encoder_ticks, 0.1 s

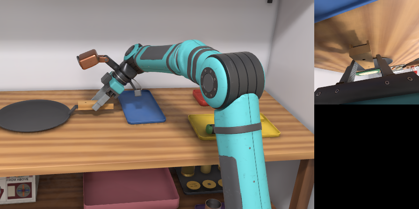R joints -28 19 88 45 68 -92, 714 511 45, -16 65 -74, -97 -25 0, 52. Camera -545 247 636, 91 3 -42, 6 -100 6
1730,2269,3048,2556,2821,996,52

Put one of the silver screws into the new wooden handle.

1737,2263,3031,2543,2841,1014,52
